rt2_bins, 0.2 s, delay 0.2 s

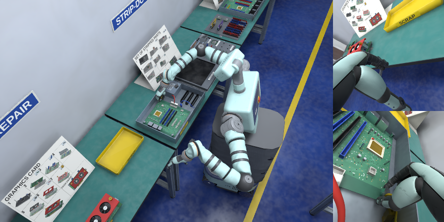R 603 8 26, 0 -2 -100, 52 85 -1, 10, tips 13 24 105, 13 55 106, 5 37 59. L 319 489 113, 0 0 -100, -87 -50 0, 81, tips 13 10 103, 18 -89 104, 3 -90 105. Base. Camera 81 1095 1511, 24 -54 -80, -94 -33 -6

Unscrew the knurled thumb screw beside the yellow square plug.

0 128 128 128 128 127 54 218 128 128 128 128 128 128 128 128 129 128 128 128 128 128 128 0 128 128 128 128 128 128 128 128 128 128 128 128
